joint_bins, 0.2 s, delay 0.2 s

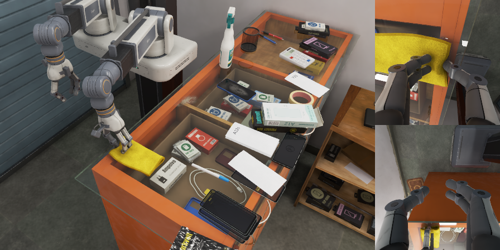R joints -33 103 114 0 -103 -151, 486 114 100, 0 0 -100, -100 -7 0, 30, tips 0 -24 145, 12 23 146, -12 23 146. L joints 20 94 84 -10 -91 73, 521 389 20, -1 18 -98, 6 -98 -18, 21, tips 0 19 145, 12 -19 147, -12 -19 147. Torso joints 715. Camera 986 972 825, -60 -39 -70, -56 83 1

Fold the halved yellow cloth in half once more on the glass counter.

128 128 128 128 128 128 60 128 128 128 128 128 128 128 128 128 128 128 128 128 128 128 0 128 125 127 128 130 127 128 130 127 128
